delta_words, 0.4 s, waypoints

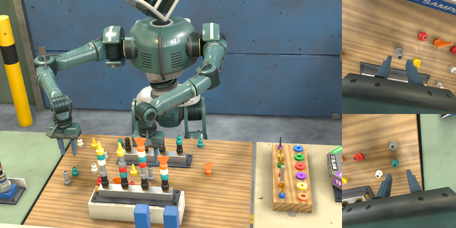R -452 1073 1565, -1 100 1, -99 -1 16, 36. L -138 1089 1507, 0 100 0, -99 0 16, 36. Base. Camera 1179, -3 51 86, 100 6 0

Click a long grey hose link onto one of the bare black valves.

R right 0 L left 1 down 59 near 1 tipaway 0 B500500500
